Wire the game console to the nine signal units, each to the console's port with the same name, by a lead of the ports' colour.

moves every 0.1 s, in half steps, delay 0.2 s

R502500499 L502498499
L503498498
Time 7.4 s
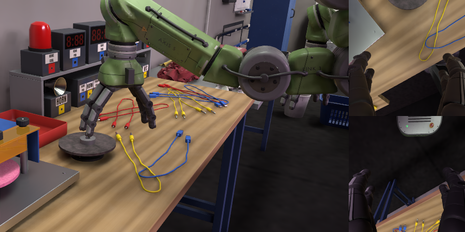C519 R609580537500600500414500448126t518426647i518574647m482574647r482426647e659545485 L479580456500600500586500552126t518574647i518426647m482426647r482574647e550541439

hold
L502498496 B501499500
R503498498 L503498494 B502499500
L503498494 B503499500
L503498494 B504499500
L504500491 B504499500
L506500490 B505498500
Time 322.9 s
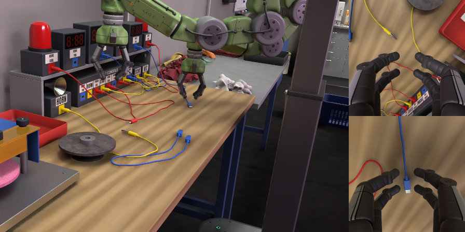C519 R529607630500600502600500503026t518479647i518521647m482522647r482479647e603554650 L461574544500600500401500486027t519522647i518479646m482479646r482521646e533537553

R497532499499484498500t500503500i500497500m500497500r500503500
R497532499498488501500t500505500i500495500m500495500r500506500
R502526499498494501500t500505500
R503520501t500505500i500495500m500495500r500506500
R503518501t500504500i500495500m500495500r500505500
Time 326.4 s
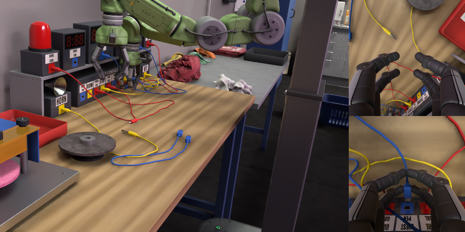C519 R467608645499600500464500407000t518493644i518506643m482514645r482488646e545548647 L461574544500600500401500486027t519522647i518479646m482479646r482521646e534537553

hold
R491498505501502502500
R481494511503504501500
R481494511
R488498507500502500500
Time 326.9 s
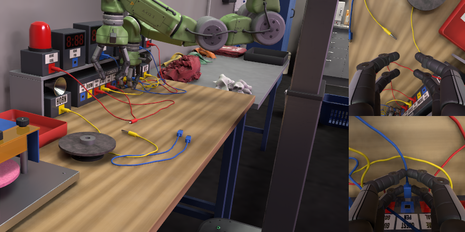C519 R465608646499600501462501407000t518493644i518506643m482514645r482488646e544547647 L461574544500600500401500486027t519522647i518479646m482479646r482521646e534537553

R491498505t500514492
R494498506
R498500504500500504500
R498498504502500508500
R498498504
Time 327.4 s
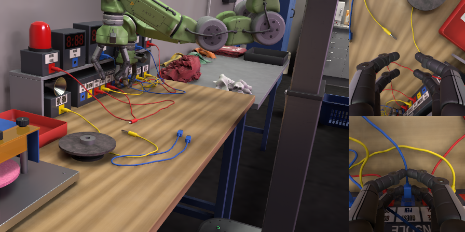C519 R462608647497600502462500408000t518493644i518506643m482514645r482488646e541545648 L461574544500600500401500486027t519522647i518479646m482479646r482521646e534537553

hold
R499498503501500502500
hold
hold
R493496504t500518490i500475485m500468482r500533481
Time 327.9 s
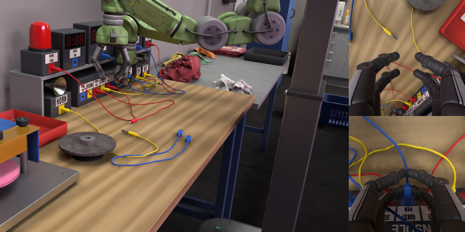C519 R462608647495600503462501408000t518493644i518506643m482514645r482488646e542546647 L461574544500600500401500486027t519522647i518479646m482479646r482521646e534537553

R490496506t500521487i500470480m500463477r500537476
R486496508t500522487m500462477r500538476
R485496509i500469479r500538475
R483494510
R481494511
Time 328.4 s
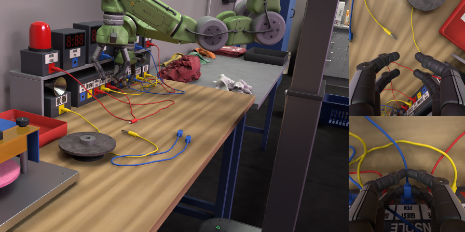C519 R460608648495600503462501408000t518493644i518506643m482513645r482488646e540545648 L462574544499600500401499486027t519522647i518479646m482479646r482521646e534537553

Rm500462476
R486494508
hold
hold
R499496503
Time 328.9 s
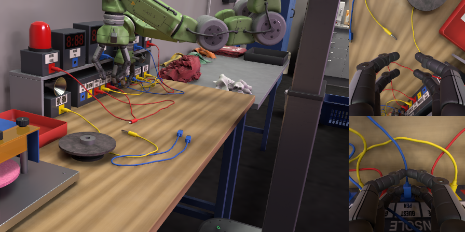C519 R459608648496600503462501408000t518493644i518506643m482513645r482488646e539543648 L462573544499600500401499486027t519522647i518479646m482479646r482521646e533537553

R509498499
R509498499
Ri500470480m500462477r500538476
R506498499t500514492i500479488m500471485r500529484
R504498500t500498499i500499498m500491496r500508496
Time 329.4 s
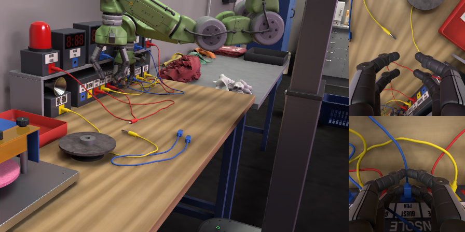C519 R460608648495600503462501408000t518493644i518506643m482513645r482488646e541545648 L461574544500600500401500486027t519522647i518479646m482479646r482521646e533537553

R504496500t500487502i500513503m500506501r500493501
R509494499t500485503i500517504m500508501r500490501
R507498500t500486503i500517504m500508501r500490501
R503502501t500495501i500508502m500507501r500491501
Ri500502500m500505500r500494500
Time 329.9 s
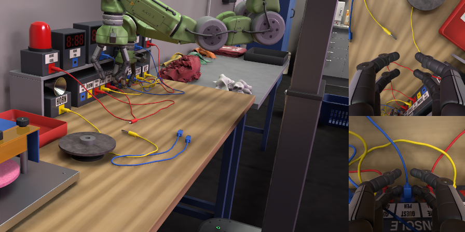C519 R461608648495600503462501408028t518478647i518521647m482521647r482479647e542546647 L461574544500600500401500486027t519522647i518479646m482479646r482521646e534537553

Rm500503500
R499500503t500501500
R499498503r500500499
R503494501m500499500r500501500
R511492498r500502500
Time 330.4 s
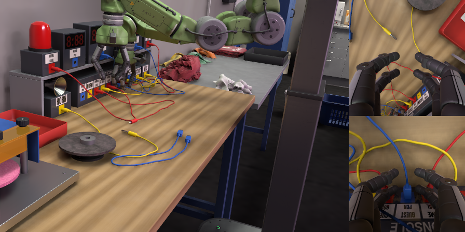C519 R460608648495600503462501408027t518479647i518522647m482524647r482475647e541545648 L461574544500600500401500486027t519522647i518479646m482479646r482521646e534537553

R525484492m500498500
R543474486m500498500r500502500
R566452477m500498500r500502500
R583432472
R581418473
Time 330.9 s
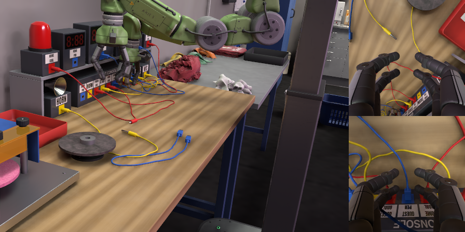C519 R471600644494600503462501408027t518479647i518522647m482522647r482478646e549550646 L461574544500600500401500486027t519522647i518479646m482479646r482521646e534537553

R569416475
R548434483
R527458491
R512480497
R504492500
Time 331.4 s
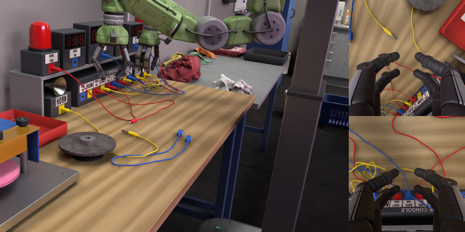C519 R484584639494600503462500408027t518479647i518522647m482522647r482478646e560548644 L461574544500600500401500486027t519522647i518479646m482479646r482521646e534537553

hold
hold
L503498521500492500500
L500498544500480500500
L496498568500462500500
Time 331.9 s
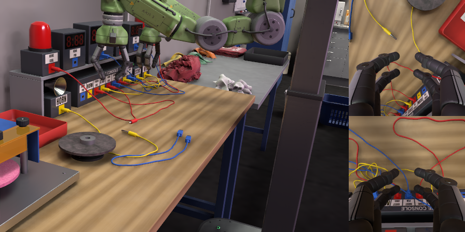C519 R484583638495600503462501408027t518479647i518522647m482522647r482478646e560547644 L461574545500600500401500484027t519522647i518479646m482479646r482521646e534537554

L494496580500448500500
L497498569500458500500
L500498547500478500500
L502498522
hold
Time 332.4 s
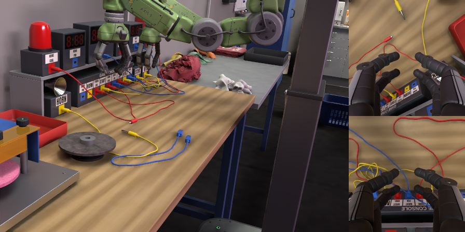C519 R484583639495600503462501408027t518479647i518522647m482522647r482478646e560547644 L460574563500600499412500452027t519522647i518479646m482479646r482521646e532539559

hold
hold
hold
B500505500
B501514500
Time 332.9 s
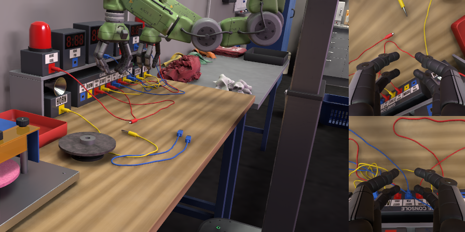C519 R484583638495600503462501408027t518479647i518522647m482522647r482478646e560547644 L460574563500600500412500452027t519522647i518479646m482479646r482521646e532539559

B502524500
B503534500
B503542500
B503549500
B504553501
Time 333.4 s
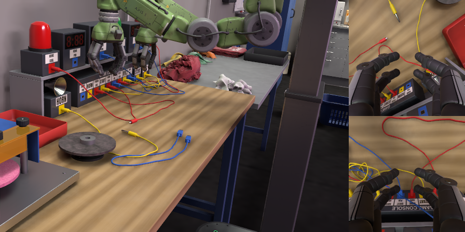C519 R478583626495600503462500408027t518479647i518522647m482521647r482478646e553547631 L454573551500600499412499452027t519522647i518479646m482479646r482521646e525539546

B504556501
B504557500
B504556500
B504554500
B504551500
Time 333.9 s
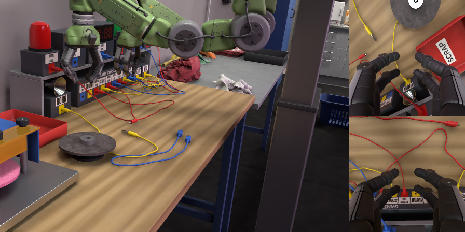C519 R464583598495600503462501408027t518479647i518522647m482521647r482478646e540547604 L440574522500600500412500452027t519522647i518479646m482479646r482521646e512539519

B503546500
B503538501
B502529501
B502520500
B501510500
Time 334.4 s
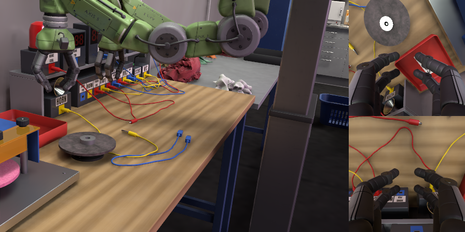C519 R454583577495600503462501407027t518479647i518522647m482521647r482478646e530547584 L430574501500600500412500452027t519522647i518479646m482479646r482521646e502539498

hold
hold
hold
hold
hold
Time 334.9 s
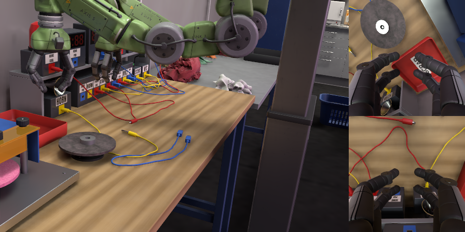C519 R453583576495600503462501408027t518479647i518522647m482521647r482478646e529547581 L429573500500600500412500452027t519522647i518479646m482479646r482521646e501539496

R518508494t500502500i500498500m500498500r500502500 L501500497
R537516492500494500500t500507498i500490497m500491497r500509497
R550522491499468498500t500501500i500498500m500498500r500502500
R553524492498444497500
R553528492500432496500
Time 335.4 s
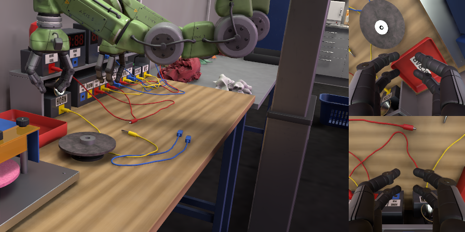C519 R459586574495600502472501404017t518483646i518516645m482516645r482484645e535550581 L429574499500600500412500452027t519522647i518479646m482479646r482521646e501539496

R552530490500428496500
R549532489500428496500
R547532489500428496500
R547536489501430495500
R546538491502430496500
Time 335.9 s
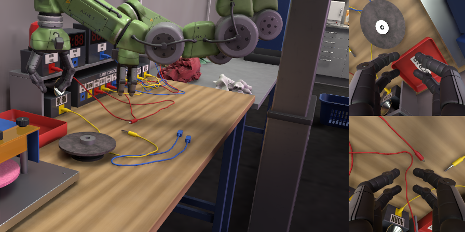C519 R473594571498600500537500407023t518480647i518519647m482519646r482481646e547553582 L429574499500600500412500452027t519522647i518479646m482479646r482521646e501539496

R542540492502432496500
R534540494502440496500
R523536496501462497500
R512530497500484500500
R506516499
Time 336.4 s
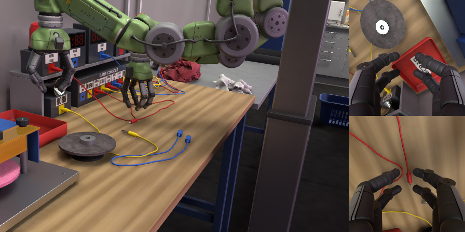C519 R482605568501600502580500440023t518480647i518519647m482519646r482481646e556555583 L429574499500600500412500452027t519522647i518479646m482479646r482521646e501539496

R503506501500500500500
hold
R503498501
R503500501
R505516504500494500500
R508530505500490500500
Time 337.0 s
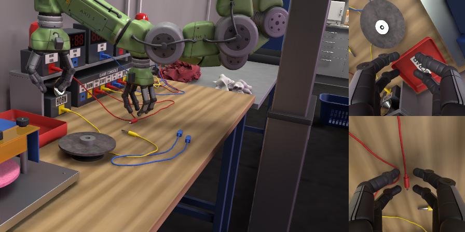C519 R482608568501600502581500442023t518480647i518519647m482519646r482481646e557556583 L429574499500600500412500452027t519522647i518479646m482479646r482521646e501539496

R506530503498492501500
R504522502t500503500i500497500m500498500r500502500
R501514502500498500500t500505500i500495500m500495500r500504500
R499510503t500505500i500495500
R498510504t500505500i500495500m500495500r500504500
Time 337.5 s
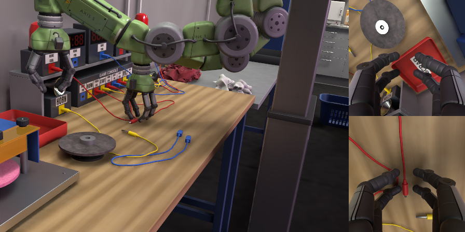C519 R483614569501600501584500446021t518482647i518518647m482518647r482482646e558558583 L429574499500600500412500452027t519522647i518479646m482479646r482521646e501539496

R498510504t500505500i500495500m500495500r500504500
R499512503m500496500r500504501
Rt500502499i500496499m500496499r500502500
Rt500507497i500489496m500489496r500510497
Rt501500500i500500501m500497500r500502500
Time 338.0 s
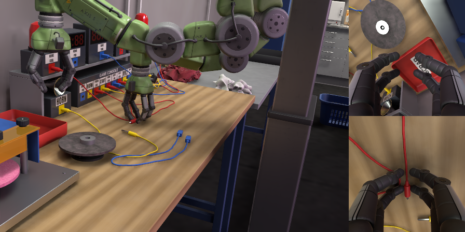C519 R482615569501600501585500447007t518489647i518511647m482514646r482487646e557559583 L430573499500600500412500452027t519522647i518479646m482479646r482521646e501539496

R505512501502500499500t500499501i500502501r500502501
R505508501t500501500i500497499m500496499r500504499
R506490503t500507497i500489495m500489496r500511496
R504468511501502497500t500512494i500482491m500482492r500517492
R502434534500510500500i500484492r500518492
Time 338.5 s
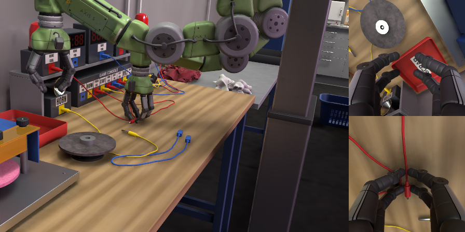C519 R482614570501600501585500447000t518492646i518507645m482513646r482488646e557559584 L429574499500600500412500452027t519522647i518479646m482479646r482521646e501539496

R504416558500522500500
R504418577500538500500
R501430588502550499500
R500440595502556499500
R498448599502556499500
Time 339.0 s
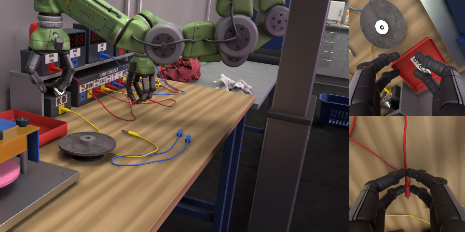C519 R482597583500600500571500430000t518492645i518506645m482512646r482489646e557552586 L429574499500600500412500452027t519522647i518479646m482479646r482521646e501539496

R496454603502556499500
R496458603502558499500
R497462604502558499500
R495464605500556500500
R492468605500556500500
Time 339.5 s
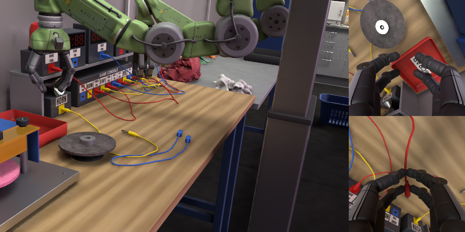C519 R482584610501600500526500403000t518492645i518506645m482512646r482489646e551545591 L429574499500600500412500452027t519522647i518479646m482479646r482521646e501539496

R490470606502556499500
R486474606502556499500
R481476605503552501500
R472480602503534501500
R468484596503514501500
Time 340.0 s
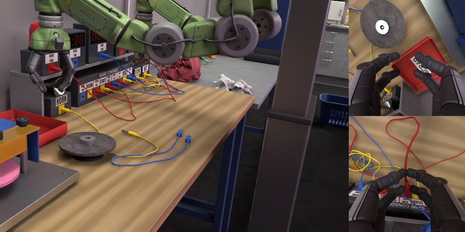C519 R479577639502600499474499403000t518492645i518506645m482512646r482489646e539539604 L429574499500600500412500452027t519522647i518479646m482479646r482521646e501539496

R468490568
R474494534
R486496511
hold
Re506462494
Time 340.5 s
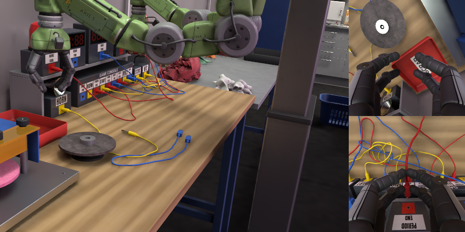C519 R471574658502600499463500407000t518492645i518506645m482512646r482489646e529536615 L429574500500600500412500452027t519522647i518479646m482479646r482521646e501539496

Re506460494
R502500499
hold
R500500500
R502500499
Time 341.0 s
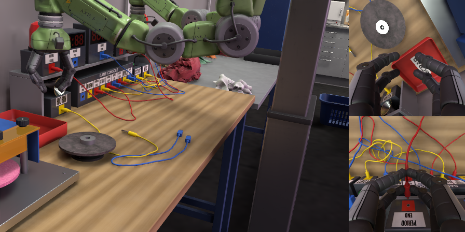C519 R471574658502600500464500407000t518492645i518506645m482512646r482489646e529536615 L429574500500600500412500452027t519522647i518479646m482479646r482521646e501539496

hold
hold
hold
hold
R492498502501502506500
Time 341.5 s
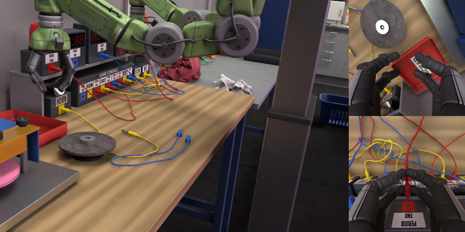C519 R471574658502600500464500407000t518492645i518506645m482512646r482489646e529536615 L429574500500600500412500452027t519522647i518479646m482479646r482521646e501539496

R483498503502504511500
R483498503
R486498504e489494504
R490500503501500502500
R495498503
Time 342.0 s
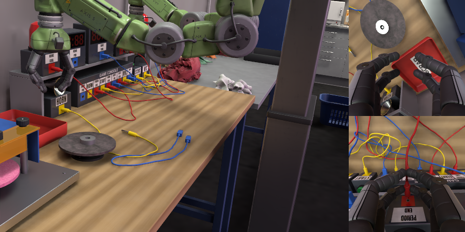C519 R467574659497600500462499407000t518492645i518506645m482512646r482489646e528538616 L429574500500600500412500452027t519522647i518479646m482479646r482521646e501539496

R498498501
R497498502
hold
hold
hold
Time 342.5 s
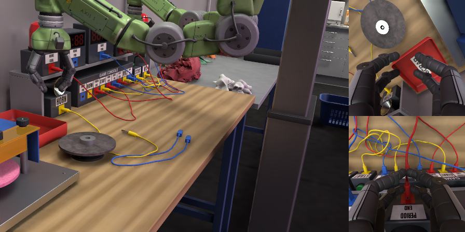C519 R466574659497600501462500408000t518492645i518506645m482512646r482489646e527537616 L429573499500600500412500452027t519522647i518479646m482479646r482521646e501539496

Rt500518491i500474485m500472485r500528485
R496496500t500527483i500463472m500460472r500540472
R494496501t500528481i500461469m500458470r500541470
R490496503t500528481r500541470
R485498506
R482498506i500463471
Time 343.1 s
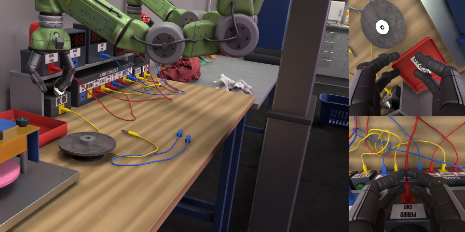C519 R465574659497600501462500408000t518493645i518504644m482511645r482490645e526537617 L430573499500600500412500452027t519522647i518479646m482479646r482521646e501539496

R484496505
R490498503
hold
hold
R500498500
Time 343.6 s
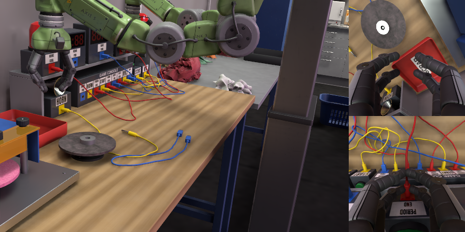C519 R464574660497600501462499408000t518493645i518504644m482511645r482490645e524536617 L430573499500600500412500452027t519522647i518479646m482479646r482521646e501539496

R508498498
R508500498t500527482i500464472m500460472r500540472
Rt500525484i500466475m500463475r500538475
R503498498t500517490i500476484m500472483r500528483
R502498499t500501498i500497497m500492496r500508496
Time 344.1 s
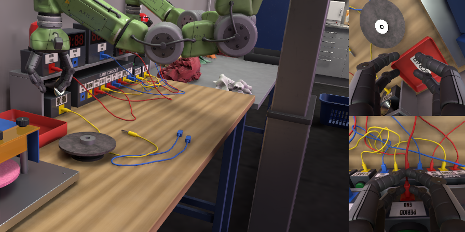C519 R464574660496600501462500407000t518493645i518504644m482510645r482490645e526537616 L429574500500600500412500452027t519522647i518479646m482479646r482521646e501539496

R503496498t500488502i500514502m500507501r500493501
R505494497t500486502i500517503m500509501r500491501
R505498497i500516503m500510501r500490501
R504502500t500495501i500508502m500506501r500494501
R503502501i500502500m500502500r500498500
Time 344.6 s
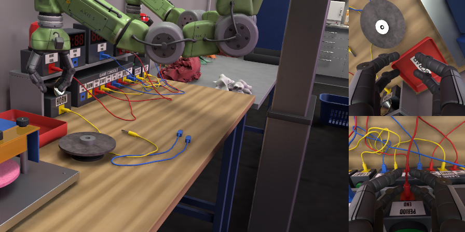C519 R464573659496600501462500408021t518481646i518517646m482518646r482482647e526537616 L429574500500600500412500452027t519522647i518479646m482479646r482521646e501539496

Rt500501500
R500498500m500499500r500501500
hold
R502496499
R507492496
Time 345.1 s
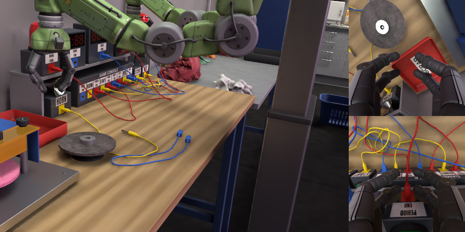C519 R464574660496600501462500408023t518481647i518519646m482520647r482480647e526537617 L429574500500600500412500452027t519522647i518479646m482479646r482521646e501539496

R519486484
R531482466
R537486434
R541494404
R539504386499502498500
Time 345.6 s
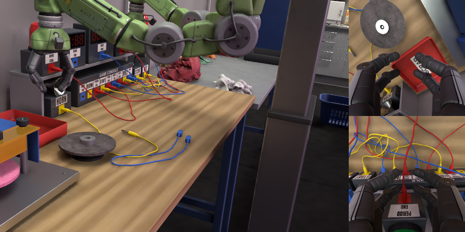C519 R469571652496600501462500408023t518481647i518519646m482519647r482480647e532537611 L429574500500600500412500452027t519522647i518479646m482479646r482521646e501539496

R532512381498504497500
R526518383498504497500
R524522384498504497500
R523526382498504497500
R520528381496504498500
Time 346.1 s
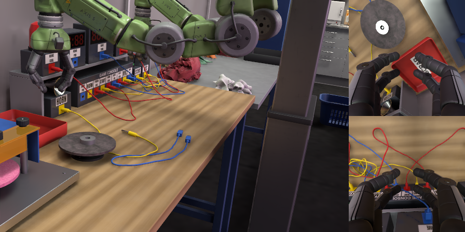C519 R478575618498600502459500409023t518481647i518519646m482519647r482480647e545542595 L429574499500600500412500452027t519522647i518479646m482479646r482521646e501539496

R519528382496504498500
R520530384496504498500
R519532382499504498500
R517534383499504498500
R515536384496504498500
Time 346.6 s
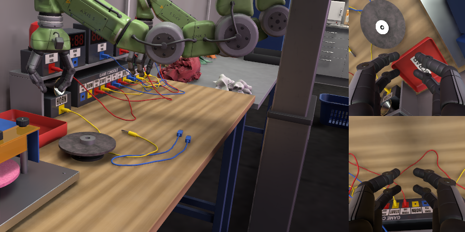C519 R481582589499600501456501410023t518481647i518519646m482519647r482480647e554548586 L429574499500600500412500452027t519522647i518479646m482479646r482521646e501539496

R515536384496504498500
R515538384497504499500
R513540385497506499500
R514542387
R514544390497504499500
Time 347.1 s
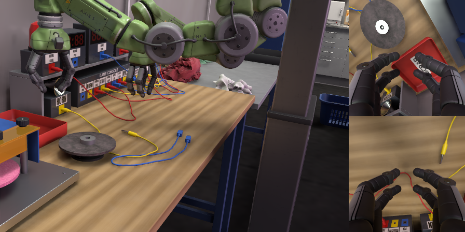C519 R484592558501600500452501412023t518481647i518519646m482519647r482480647e553557580 L429574499500600500412500452027t519522647i518479646m482479646r482521646e501539496

R512548395
R509548406496502500500
R508540435
R505530465
R504516486
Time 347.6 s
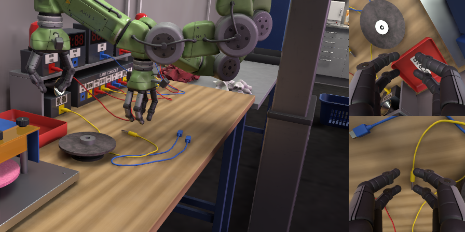C519 R486605533502600499450500414023t518481647i518519646m482519647r482481647e548565573 L429574499500600500412500452027t519522647i518479646m482479646r482521646e501539496

hold
hold
R501498502500500500500
Re508468505
hold
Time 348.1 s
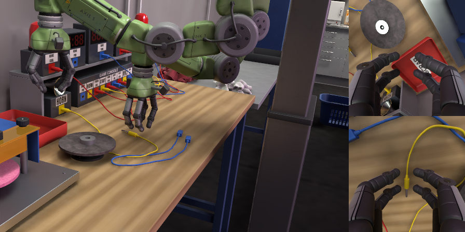C519 R487607531502600499450500414023t518481647i518519646m482519647r482481647e548566572 L429574499500600500412500452027t519522647i518479646m482479646r482521646e501539496

R503500501
hold
R504510502500502500500
R504526502501506502500
R504534502501508502500t500505500i500495500m500495500r500505500
R503530501
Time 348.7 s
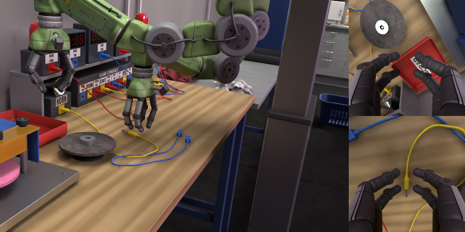C519 R487610531501600499448500415023t518481647i518519646m482519647r482481647e549567573 L429574499500600500412500452027t519522647i518479646m482479646r482521646e501539496

R503522501t500505500m500495500r500506500
R503520501t500505500i500495500m500495500r500506500
R503514501t500502499i500498499m500497499r500503499
R504514502t500506498i500492497m500492497r500509497
Rt500510496i500486494m500485494r500516494
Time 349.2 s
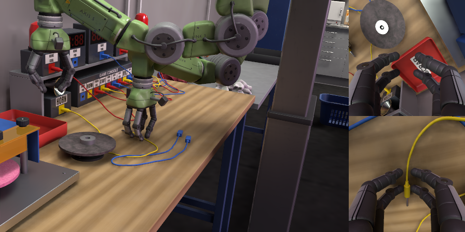C519 R487615531500600499446500416009t518488647i518513646m482513646r482486647e549568573 L429573499500600500412500452027t519522647i518479646m482479646r482521646e501539496

Rt500512495i500483493m500482492r500519492
R504512502t500508496i500488495m500483493r500518493
hold
R504500507i500489495
R503480510
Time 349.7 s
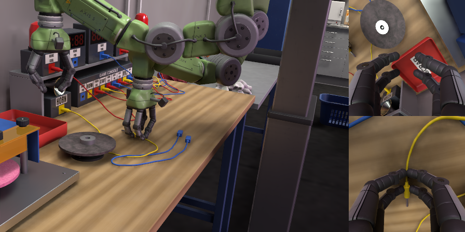C519 R486615531500600499446499416000t518493645i518506644m482511645r482488645e550568573 L429574499500600500412500452027t519522647i518479646m482479646r482521646e501539496

R494452529m500483493
R485428560499496498500
R475430587499494498500
R468442603500492500500i500489495
R464460612502490499500
